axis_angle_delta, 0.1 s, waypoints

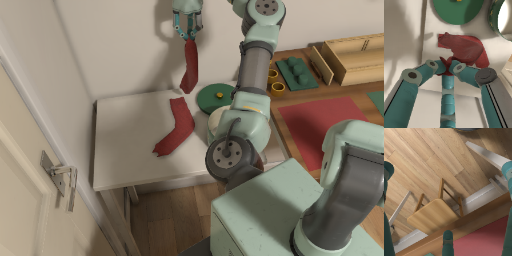R 379 59 154, 0 0 -100, 0 100 0, 142, tips 0 -82 147, 71 41 147, -71 41 147. L 223 726 302, 0 0 -100, 37 -93 0, 3, tips 0 8 148, 8 -6 148, -9 -5 146. Base. Camera -197 -73 884, 30 58 -75, 87 -50 -4

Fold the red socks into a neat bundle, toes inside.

right position: -0.1 0.0 0.0; rotation: 0.71 -0.71 -0.01 0.1
left position: 0.0 0.4 0.0; rotation: -0.02 0.01 1.00 4.0; gripper: 1.1; thumb: 0.0 -1.9 -1.1; index: -2.4 1.5 -1.7; middle: 2.0 1.1 -1.3
base: 0.0 0.0 0.0
